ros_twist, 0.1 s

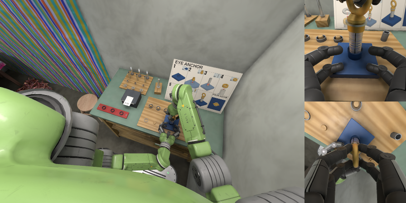R 425 -8 149, 1 0 -100, 62 -79 1, 8, tips 19 -11 148, 18 12 148, -18 13 147, -18 -12 147. L 401 -8 51, 96 0 -28, 0 -100 0, 43, tips 18 30 131, 18 -29 130, -18 -29 130, -18 29 130. Base. Camera 95 22 838, 48 16 -86, 32 -95 0

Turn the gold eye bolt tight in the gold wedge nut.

right_twist: {linear: {x: -0.003, y: 0.000, z: -0.003}, angular: {x: 0.00, y: 0.00, z: -2.17}}
right_gripper: {position: 0.000}
right_thumb: {thumb_x: 0.000, thumb_y: 0.077, thumb_z: -0.027}
right_index: {index_x: 0.000, index_y: -0.101, index_z: -0.044}
right_middle: {middle_x: 0.000, middle_y: -0.090, middle_z: -0.041}
right_ring: {ring_x: 0.000, ring_y: 0.072, ring_z: -0.042}
left_twist: {linear: {x: 0.000, y: 0.000, z: 0.000}, angular: {x: 0.00, y: 0.00, z: 0.00}}
left_gripper: {position: 0.043}
left_thumb: {thumb_x: 0.000, thumb_y: 0.000, thumb_z: 0.000}
left_index: {index_x: 0.000, index_y: 0.000, index_z: 0.000}
left_middle: {middle_x: 0.000, middle_y: 0.000, middle_z: 0.000}
left_ring: {ring_x: 0.000, ring_y: 0.000, ring_z: 0.000}
cmd_vel: {linear: {x: 0.000, y: 0.000}, angular: {z: 0.00}}
